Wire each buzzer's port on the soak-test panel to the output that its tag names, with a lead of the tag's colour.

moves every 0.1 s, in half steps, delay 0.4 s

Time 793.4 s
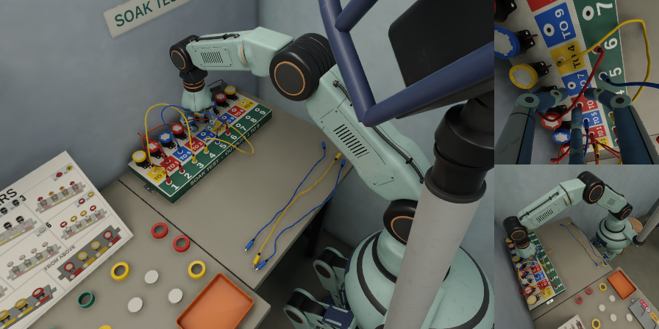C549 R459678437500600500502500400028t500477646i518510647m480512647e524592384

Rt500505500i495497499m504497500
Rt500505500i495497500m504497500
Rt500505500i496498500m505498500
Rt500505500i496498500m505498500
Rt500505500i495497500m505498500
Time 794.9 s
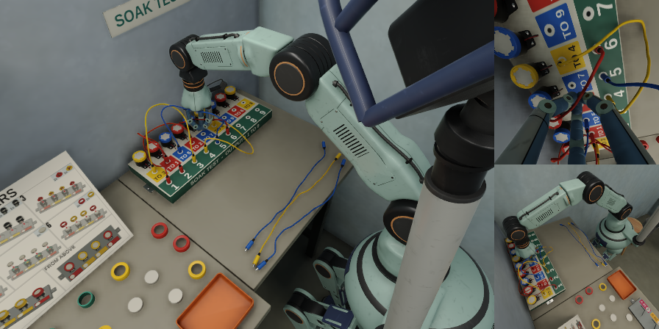C549 R458677437500600500502500400000t500493649i506504650m493504649e524592384

R499490502
R497488501
R497488501
R500490500
R500490500
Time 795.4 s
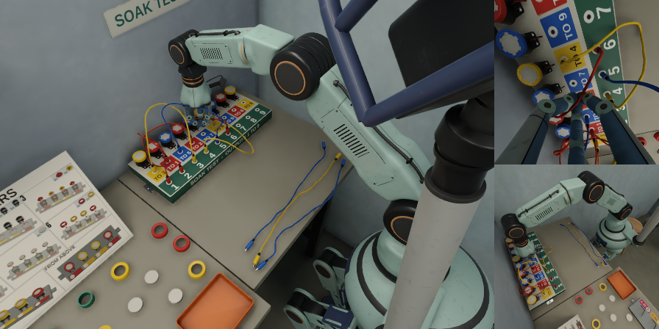C549 R458674438500600500502500400000t500494648i505504649m494504648e524591384

R499488502
R499488502
R499490502
R499490502
R499490502
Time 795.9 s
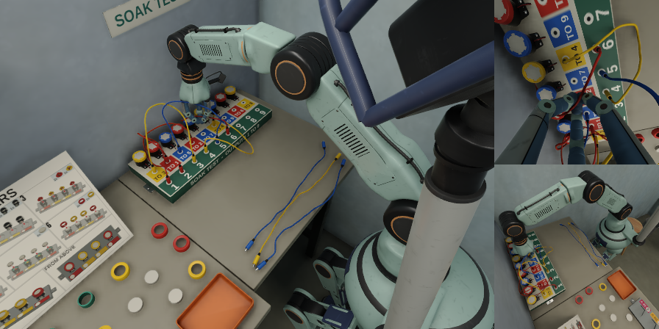C549 R458671438500600500502500400000t500494648i505504649m494504648e524591384

R499488502
R499490504501500503500
R498490506
R498490506501500503500
R496490505501500503500
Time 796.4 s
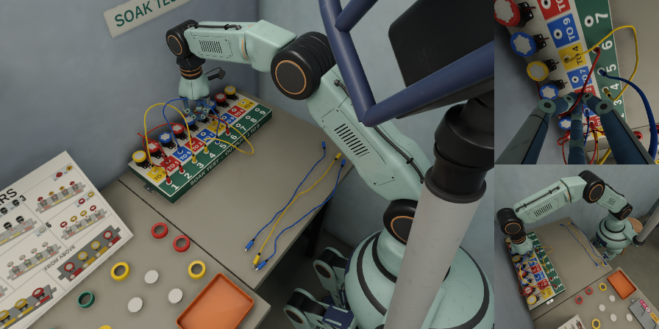C549 R458668438500600500502500400000t500494648i505504649m494504648e524591384

R498490506503500503500
R498490506
R498490506
R498490506501500503500
R498490506
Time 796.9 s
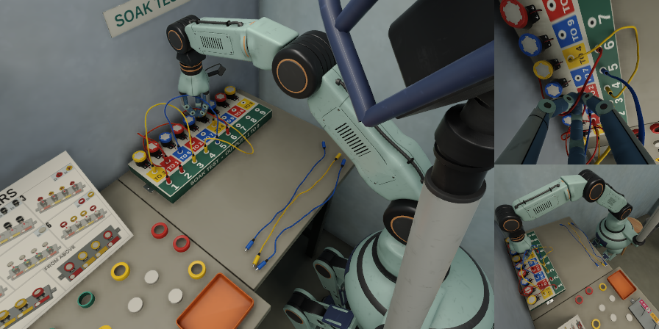C549 R457665440498600501502501400000t500494648i505504649m494504648e525590384

R498490506502500501500
R498492506504500501500
R498490506503500503500
R500488506
R500490506501500503500
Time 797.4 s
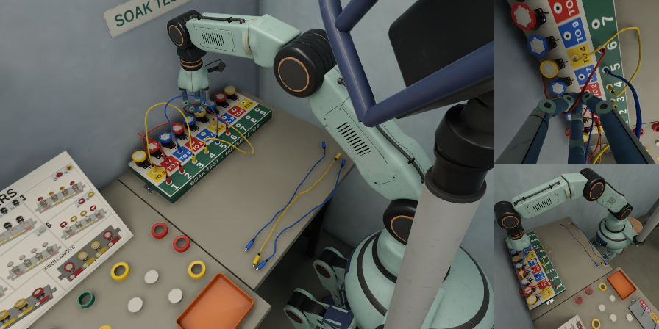C549 R457663442496600503502503400000t500494648i505504649m494504648e525590384

R498492506
R498490506501500503500
R498490506
R498490506502500501500
R498490506504500501500
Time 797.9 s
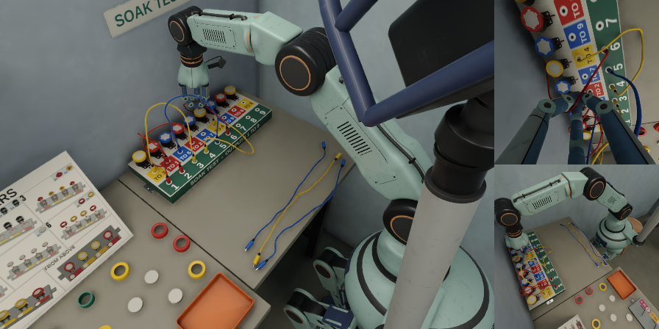C549 R457660443494600505502505400000t500494648i505504649m494504648e526589384

R498490506
R500490506501500503500
R500500500500500500500
R499504496500500500500
R499502497
